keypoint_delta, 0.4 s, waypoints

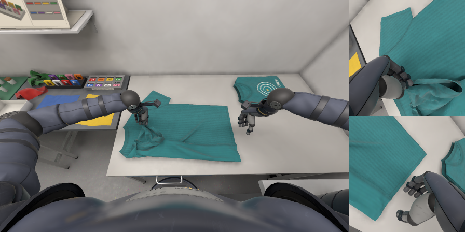R 338 552 274, 3 88 -47, -7 47 88, 44, tips 15 17 125, 21 76 125, 4 76 125, -12 77 122, -28 79 109. L -155 600 325, 0 91 -41, 0 -41 -91, 0, tips 12 -53 119, 21 -49 123, 2 -55 125, -12 -50 122, -27 -51 110. Base. Head 0 58. Camera 1533, 0 85 53, 100 0 0

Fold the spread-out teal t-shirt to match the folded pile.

R500500500500502504500498496t500500500i500500500m500500500r500500500l500500500 L500548534500492485500495484t508475483i499517491m503512495r500500500l500500500 B500500500 E500500
